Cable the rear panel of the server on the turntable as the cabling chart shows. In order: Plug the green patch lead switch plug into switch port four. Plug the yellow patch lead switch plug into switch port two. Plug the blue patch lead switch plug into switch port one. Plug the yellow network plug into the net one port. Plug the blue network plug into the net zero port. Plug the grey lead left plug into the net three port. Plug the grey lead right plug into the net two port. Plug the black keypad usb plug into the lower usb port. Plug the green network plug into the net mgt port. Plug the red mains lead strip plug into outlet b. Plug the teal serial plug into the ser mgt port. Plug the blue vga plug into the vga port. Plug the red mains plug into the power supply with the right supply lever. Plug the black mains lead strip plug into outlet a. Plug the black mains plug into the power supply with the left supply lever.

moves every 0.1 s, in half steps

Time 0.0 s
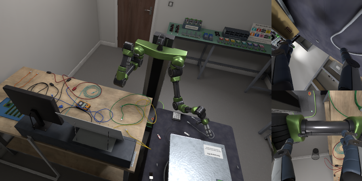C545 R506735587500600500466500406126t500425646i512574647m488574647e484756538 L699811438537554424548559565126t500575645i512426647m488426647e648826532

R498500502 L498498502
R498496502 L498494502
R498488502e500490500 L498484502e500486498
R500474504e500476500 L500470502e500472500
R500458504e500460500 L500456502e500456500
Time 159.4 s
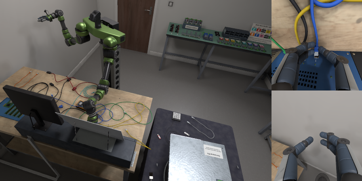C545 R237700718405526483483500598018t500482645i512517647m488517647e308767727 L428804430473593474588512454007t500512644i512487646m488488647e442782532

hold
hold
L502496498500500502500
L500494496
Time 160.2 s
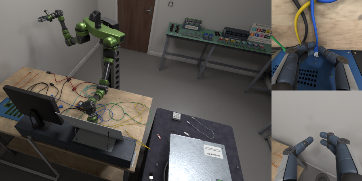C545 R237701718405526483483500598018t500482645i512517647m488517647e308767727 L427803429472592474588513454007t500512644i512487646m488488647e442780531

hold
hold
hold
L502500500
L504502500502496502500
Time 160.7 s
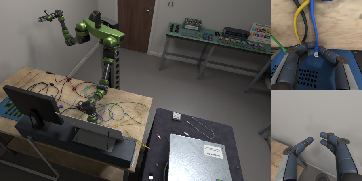C545 R237701718405526483483500598018t500482645i512517647m488517647e308767727 L427803429472592474588513454007t500512644i512487646m488488647e442780531

L504504500502490502500
L506504499502486504500
L504504501502484502500
L504502500500484500500
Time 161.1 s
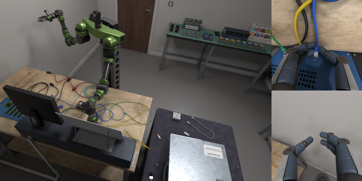C545 R237701718405526483483500598018t500482645i512517647m488517647e308767727 L428804429473592473590515459007t500512644i512487646m488488647e442779530

L502502500500482498500
L500500500500482496500
L498500498501482492500t500484493m500519491
L496500499503482490500
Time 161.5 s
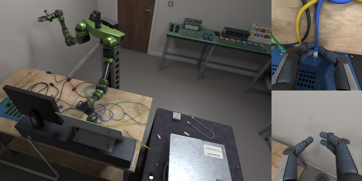C545 R237701719405527483483500598018t500482645i512517647m488517647e308767727 L427804429476593471593514467007t500511644i512487646m488487647e440779530

L498498498506486487500
L500498496509490489500
L501496496511494495500
L501496496512496502500
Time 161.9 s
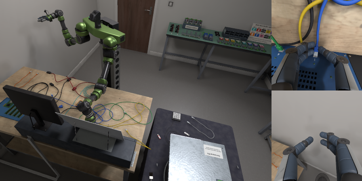C545 R237701719405527483483500598018t500482645i512517647m488517647e308767727 L427804428484595473596509474007t500512644i512488646m488487647e437775528

L503496496513498506500
L503496496513500506500
L501494496512500502500
L499494494510502497500
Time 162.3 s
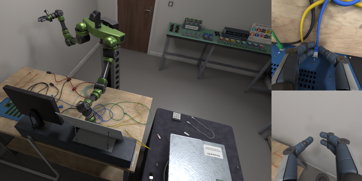C545 R237701719405526483483500598018t500482645i512517647m488517647e308767727 L427803428482596480596513476007t500511644i512488646m488487647e438771525

L499494494509502493500
L497494494507504491500
L497494492507504495500
L499496492506506499500
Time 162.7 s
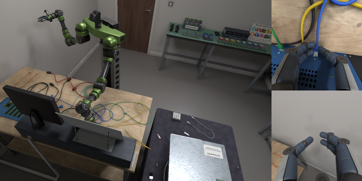C545 R237701719405526483483500598018t500482645i512517647m488517647e308767727 L426803428486598485596510475007t500511644i512487646m488487647e436767523

L499496494506504501500
hold
hold
hold
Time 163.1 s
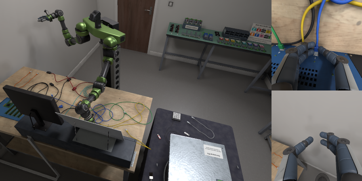C545 R237700718405526483483500598018t500482645i512517647m488517647e308767727 L426802427485598488596511473007t500511644i512487646m488487647e436764521

hold
hold
L500498496
L499498494
L499498492
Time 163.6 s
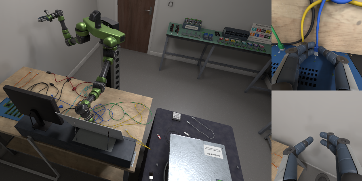C545 R237701719405526483483500598018t500482645i512517647m488517647e308767727 L426802427485598488596511473007t500511644i512487646m488487647e436764521

hold
hold
L500498496
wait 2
L502500500500500500500
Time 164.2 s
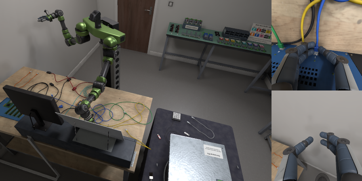C545 R237701719405526483483500598018t500482645i512517647m488517647e308767727 L426802427485598488596511473007t500511644i512487646m488487647e436763520

hold
hold
hold
L502500500
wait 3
Lt500489496i500512495m500514494
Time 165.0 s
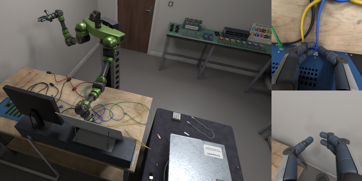C545 R237701719405526483483500598018t500482645i512517647m488517647e308767727 L426802427486598488596511474007t500511644i512487646m488487647e436763520

Lt500497499i500504499m500504499
Lt500501500i500499500m500499500
Lt500502500i500498500m500498500
Lt500503500i500497499m500497499
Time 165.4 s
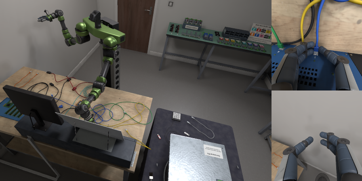C545 R237701718405526483483500598018t500482645i512517647m488517647e308767727 L426802427486598488596511473011t500514644i512485647m488485647e436763520

Lt500503500
Li500498500m500498500
Lt500501500
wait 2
L502498502500502500500
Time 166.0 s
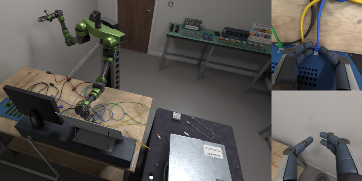C545 R237701718405526483483500598018t500482645i512517647m488517647e308767727 L426802427485598488596511473016t500516644i512483646m488483647e436763520

L503498506496512499500
L503498512493522495500
L504500520489532491500t500501501i500499500m500498500
L507502523488540487500t500502501
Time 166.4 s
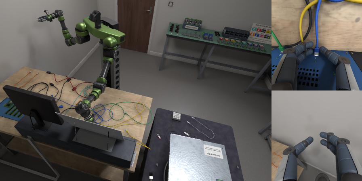C545 R237700718405526483483500598018t500482645i512517647m488517647e308767727 L426802428486598487593508464016t500516644i512483647m488483647e436768523

L507502521486544486500t500503501
L506504519488546485500
L506504517488546485500t500501500
L506504515488546485500
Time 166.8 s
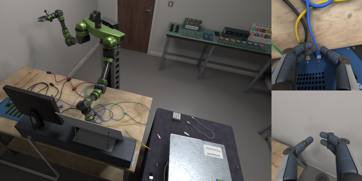C545 R237701718405527483483500598018t500482645i512517647m488517647e308767727 L427803431490598483582498443020t500519645i512482647m488482647e437777530

L508502513486546486500
L508502513486544486500t500501500
L507502511488538487500
L505500509491530491500
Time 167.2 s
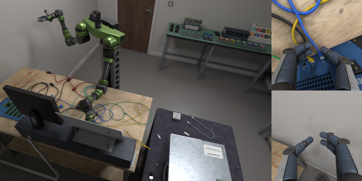C545 R237701718405526483483500598018t500482645i512517647m488517647e308767727 L428803433493597478565488425020t500519645i512482647m488481647e439785535

L505500505493520495500
Li500499500
hold
hold
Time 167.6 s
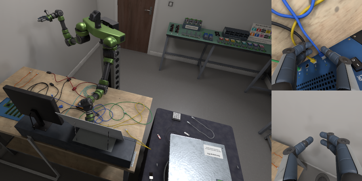C545 R237701718405526483483500598018t500482645i512517647m488517647e308767727 L428803433494597476558484420021t500520645i512481647m488481647e439787538

hold
hold
hold
hold
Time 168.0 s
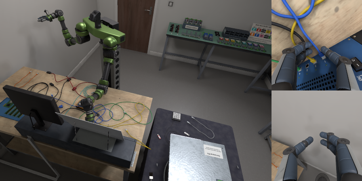C545 R237701718405526483483500598018t500482645i512517647m488517647e308767727 L428803433494597476558484420021t500520645i512481647m488481647e439787538

Li500501500
hold
Li500498500m500501500
Lt500488500i500491500m500518495
